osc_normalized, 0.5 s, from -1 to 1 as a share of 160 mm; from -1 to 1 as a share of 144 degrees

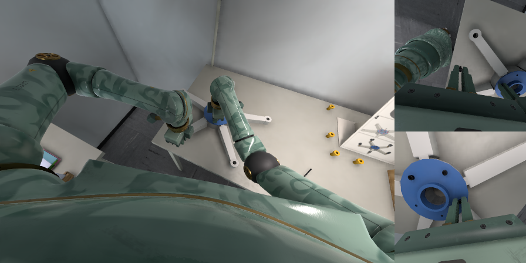R 479 -7 66, 0 1 -100, -98 -19 0, 8. L 309 109 141, 0 0 -100, 97 -23 0, 8. Base. Camera 114 12 617, 45 9 -89, 19 -98 0

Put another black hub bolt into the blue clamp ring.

[0.002, 0.000, -0.001, 0.001, -0.001, -0.088, 0.58, 0.000, 0.000, 0.000, 0.000, 0.000, 0.000, 1.00, 0.000, 0.000, 0.000]
